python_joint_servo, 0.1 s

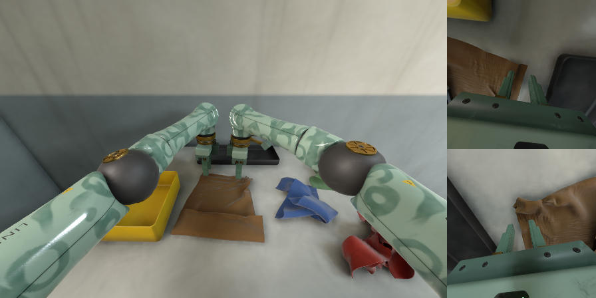R joints 108 1 -93 41 133 -112 -5, 661 -58 872, -5 0 -100, -99 15 5, 30. L joints 105 -10 -75 16 116 -119 -32, 680 64 870, -5 2 -100, 99 -15 -6, 31. Torso joints 188. Base. Head 0 32. Camera 226 0 1243, 85 0 -52, 0 -100 0
right.servo_j([1.892, 0.021, -1.628, 0.711, 2.315, -1.958, -0.095])
right.gripper.move(0.030)
left.servo_j([1.831, -0.174, -1.311, 0.287, 2.027, -2.082, -0.559])
left.gripper.move(0.031)
torso.move(0.188)
base.move(0.000, 0.000, 0.000)
head.move(0.000, 0.551)

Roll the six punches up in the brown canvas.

right.servo_j([1.878, 0.025, -1.629, 0.720, 2.296, -1.940, -0.100])
left.servo_j([1.811, -0.148, -1.312, 0.340, 2.021, -2.072, -0.544])
head.move(-0.002, 0.551)
